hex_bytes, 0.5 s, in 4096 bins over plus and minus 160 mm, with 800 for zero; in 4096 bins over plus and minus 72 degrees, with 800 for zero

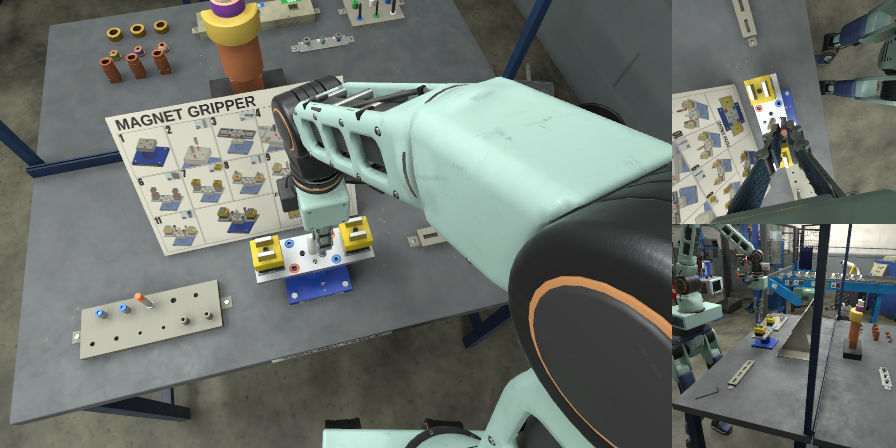R -24 609 289, 0 100 0, 26 0 -97, 11. Base. Camera 824, 0 89 46, 100 0 0

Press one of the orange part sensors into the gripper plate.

92656B9CA8017FB818F35800800800
